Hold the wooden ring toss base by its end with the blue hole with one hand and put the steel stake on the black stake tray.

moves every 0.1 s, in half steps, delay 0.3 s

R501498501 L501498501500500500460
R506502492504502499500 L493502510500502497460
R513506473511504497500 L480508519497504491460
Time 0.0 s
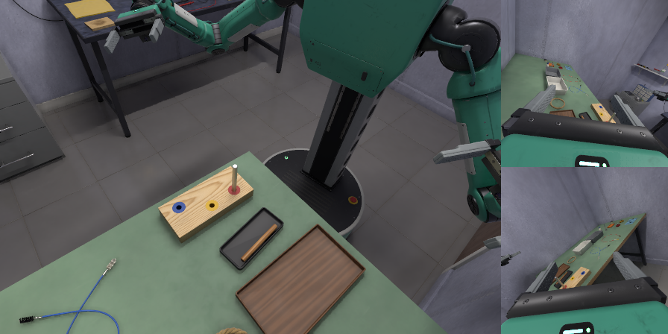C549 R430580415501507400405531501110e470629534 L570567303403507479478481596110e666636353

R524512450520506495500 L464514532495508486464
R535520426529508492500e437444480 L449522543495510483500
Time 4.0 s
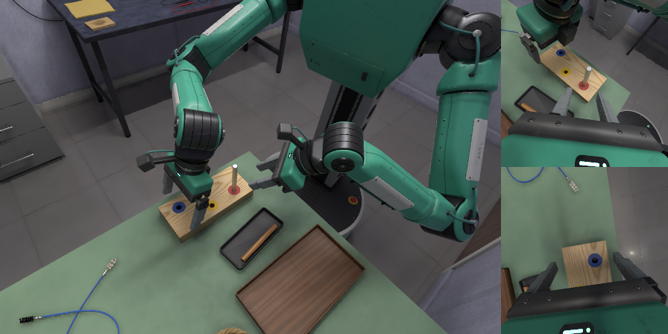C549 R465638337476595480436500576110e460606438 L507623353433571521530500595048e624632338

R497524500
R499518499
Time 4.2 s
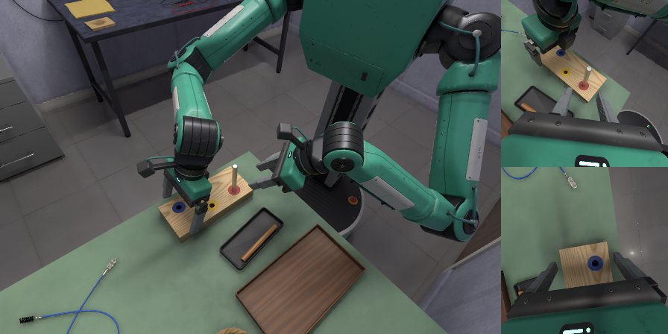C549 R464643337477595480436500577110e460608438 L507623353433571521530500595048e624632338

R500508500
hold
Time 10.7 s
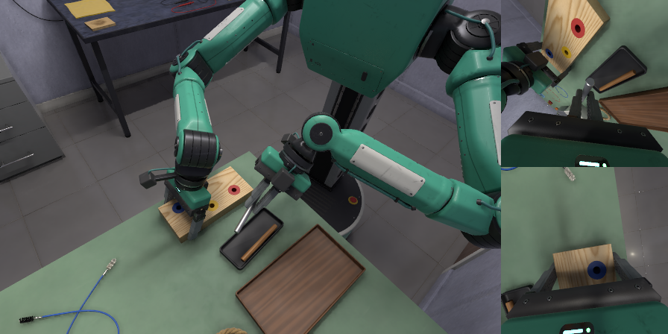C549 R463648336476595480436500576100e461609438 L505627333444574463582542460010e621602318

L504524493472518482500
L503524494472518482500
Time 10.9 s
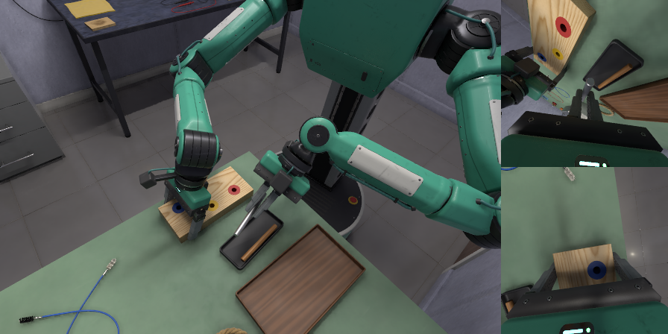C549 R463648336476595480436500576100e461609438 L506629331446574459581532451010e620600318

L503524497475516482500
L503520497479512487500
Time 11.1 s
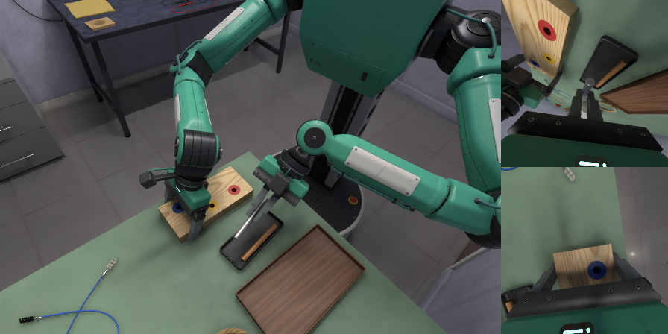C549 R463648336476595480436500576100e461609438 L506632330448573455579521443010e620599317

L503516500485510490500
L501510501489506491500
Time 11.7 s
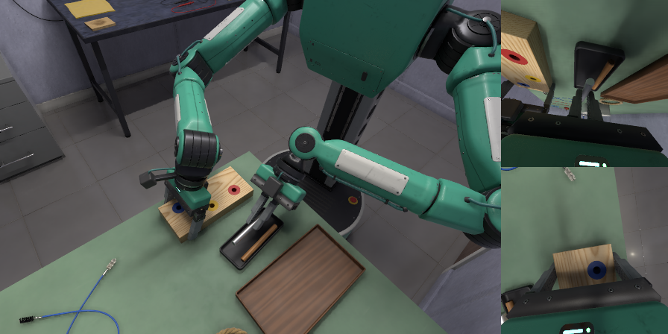C549 R463648336476595480436500576100e461609438 L507638329452570448574500433010e617598317

hold
L500510503
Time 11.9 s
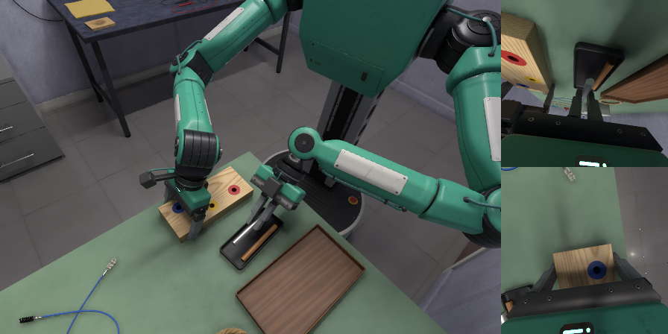C549 R463648336476595480436500576100e461609438 L507638329452570448574500432010e617598317

L500524503500498500500
L500534503
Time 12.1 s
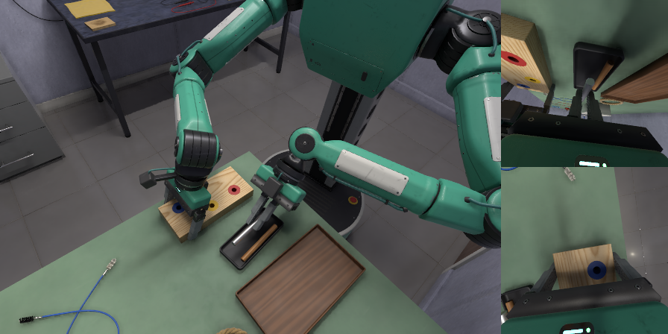C549 R463648336476595480436500576100e461609438 L507638329452570448573500432010e617598317

L500534503
L501526501
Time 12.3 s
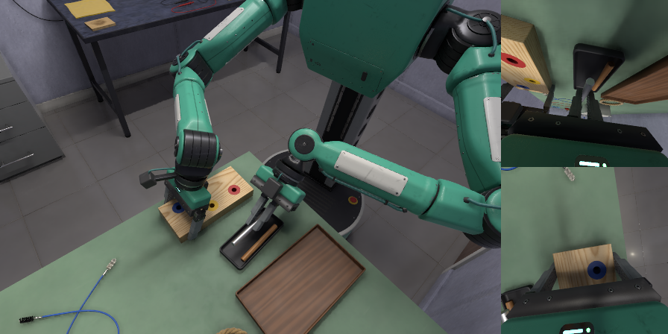C549 R463648336476595480436500576100e461609438 L507640329452571448574500432010e617599318

L501518501
L501508501
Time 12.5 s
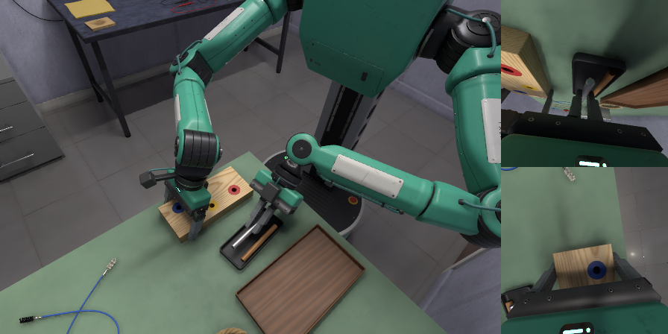C549 R463648336476595480436500576100e461609438 L506644329452571448574500432010e617601318

L500502503
hold
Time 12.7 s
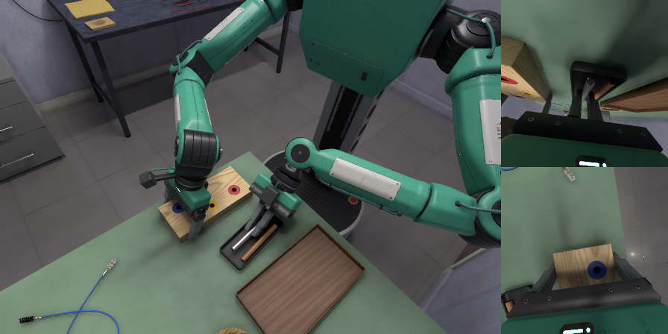C549 R463648336476595480436500576100e461609438 L507647329452571448574500433010e617602319

hold
R500498503501500499510 L501498501500500500510
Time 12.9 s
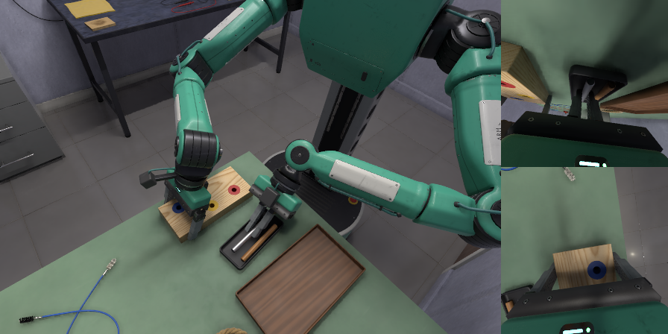C549 R463648336476595480436500576100e461609438 L506647329452571448574500432010e617602319

hold
hold
hold
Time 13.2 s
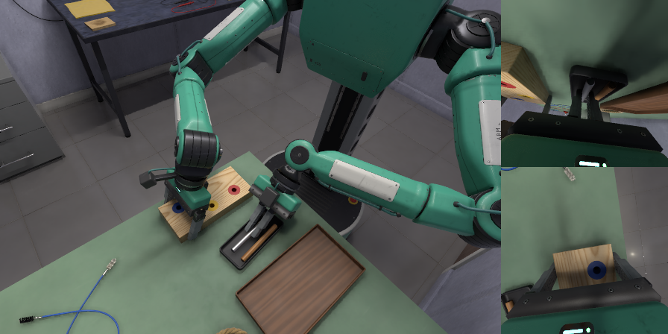C549 R463648336476595480436500576102e461609438 L506647329452571448574500432010e617602319

R501496501 L501496501
R503488503 L501488501
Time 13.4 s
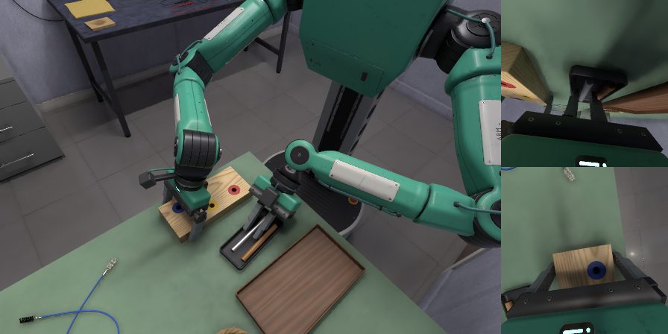C549 R463648336476595480436500576110e461609438 L506647329452571448574500432020e617602319

R504476504 L501474501
R504460507 L501460504
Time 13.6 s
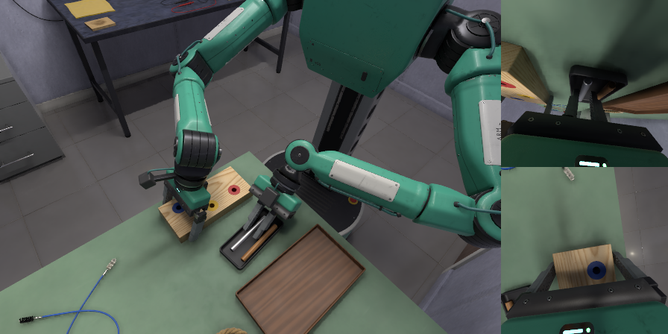C549 R463648336476595480436500576110e461609438 L507647329452571448574500432020e617602319

R504446507 L504448504
R501432507 L508434506
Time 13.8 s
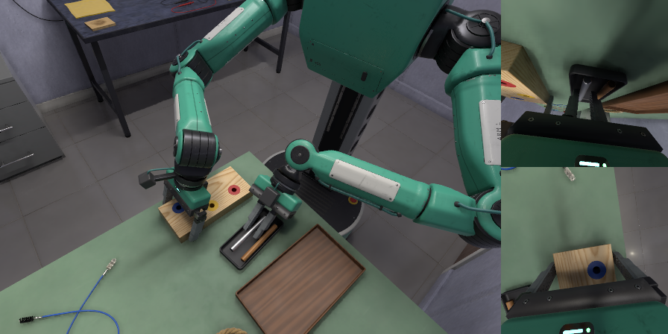C549 R464647336476595480436500576110e461608438 L507646329452571448574500432020e617601318

R501420507 L515424510
R496414507 L524418513
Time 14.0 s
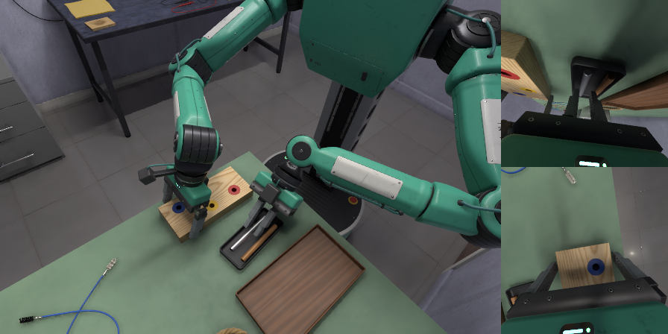C549 R464643337476595480436500576110e460606438 L507641330452571448574500432020e617599317

R490412507 L531422518
R489426505 L529436516e512482492
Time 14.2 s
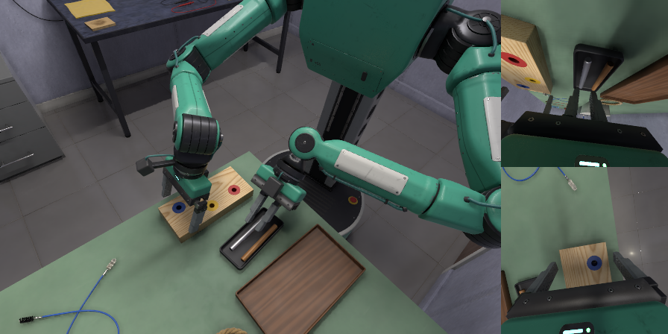C549 R464635337476595480436500576110e458603437 L508634330452571448574500432020e617595316

R490446504 L524454513e507488496
R494472503e493478496 L514476509
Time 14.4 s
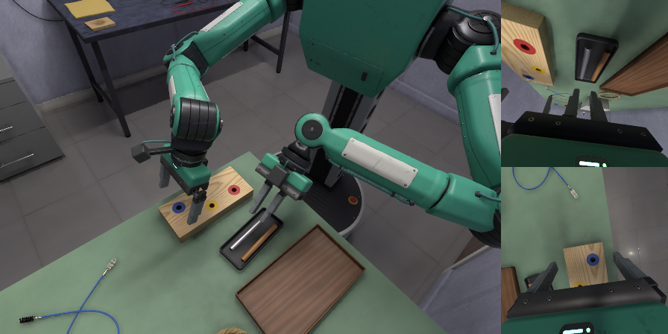C549 R464626338476595480436500576110e457599436 L511626331452571448574500432020e619591315

hold
hold
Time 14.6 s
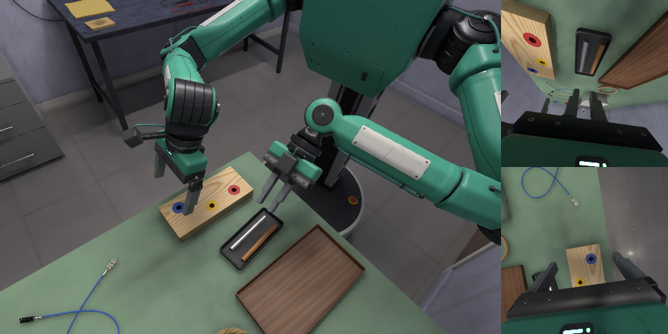C549 R462619338476595480435500576110e456596435 L514620333452571448574500432020e620590314

hold
hold
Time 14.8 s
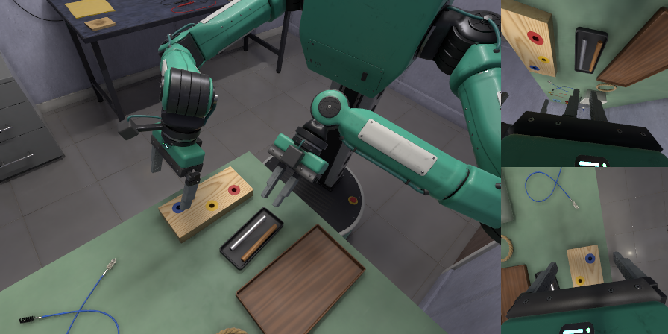C549 R462617338476595480436500576110e455594435 L515618334452571448574500432020e620590314

hold
hold
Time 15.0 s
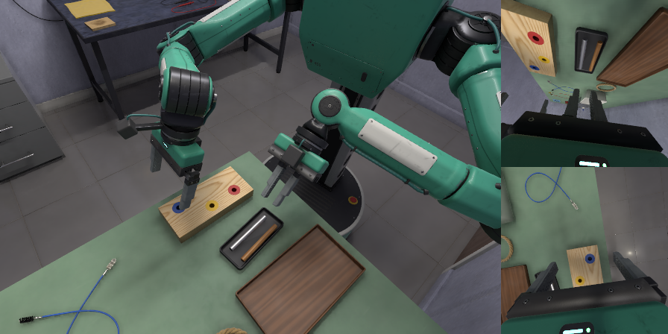C549 R462617338476595480436500576110e455594435 L514618334452571448574500432020e620590314

hold
hold
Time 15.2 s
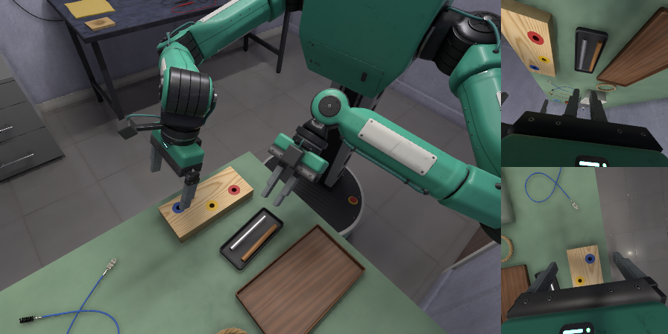C549 R462617338476595480436500576110e455594435 L515618334452571448574500433020e620590314

hold
hold
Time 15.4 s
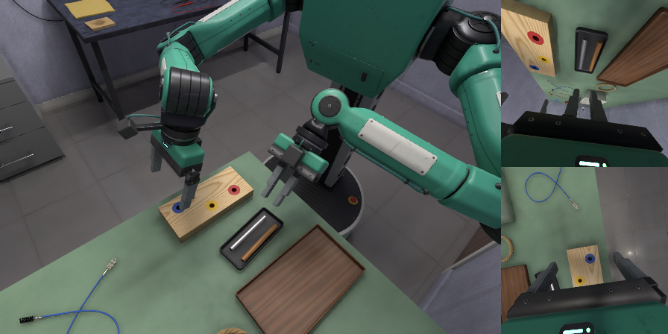C549 R462617338476595480436500576110e455594435 L515618334452571448574500433020e620590314

hold
hold
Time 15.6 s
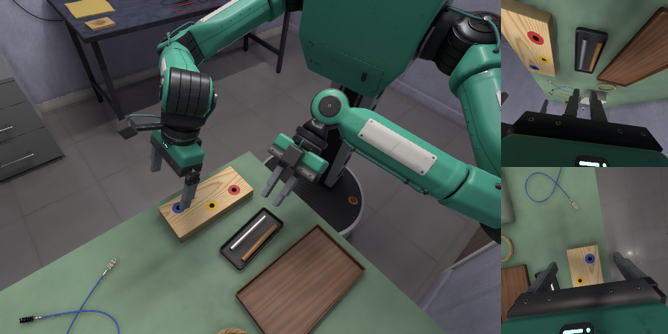C549 R462617338476595480436500576110e455594435 L514618334452571448574500433020e620590314

done
